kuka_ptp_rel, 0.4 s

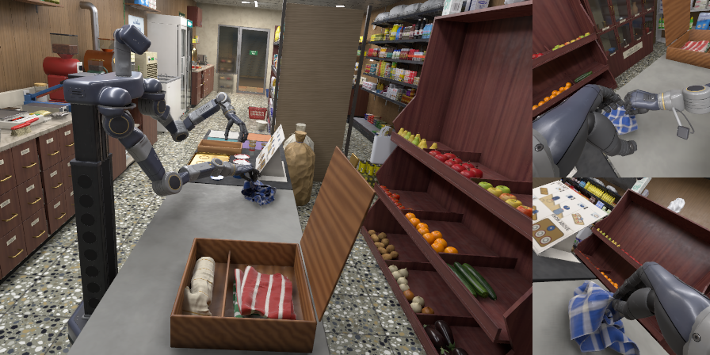R joints -25 38 -40 56 -40 -24 66, 573 242 112, 52 35 -78, 64 44 63, 0, tips 16 36 125, 21 49 125, 4 47 126, -12 47 122, -27 76 109. L joints 70 58 -46 90 89 -94 -10, 466 321 293, -10 -42 -90, -91 41 -9, 70, tips 14 -4 124, 21 -89 126, 4 -89 126, -12 -90 122, -28 -91 108. Torso joints 629. Base. Camera 590 -1517 745, 3 94 -33, 100 0 8

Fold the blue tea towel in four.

R: PTP_REL {A1 1.67, A2 -0.13, A3 -1.62, A4 3.74, A5 5.84, A6 -2.70, A7 -5.41}
R: SET_little({little_x -0.1, little_y -1.1, little_z 0.0})
